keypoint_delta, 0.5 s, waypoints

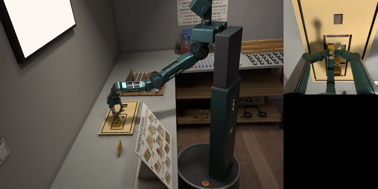R -292 929 1434, -1 100 3, 79 3 -61, 16, tips 0 -15 152, 16 9 152, -13 8 152. Base. Camera 992, -6 48 87, 99 11 0

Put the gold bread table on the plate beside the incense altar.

R499511502511500489488499507t501514493i485486490m510495495 B500500500
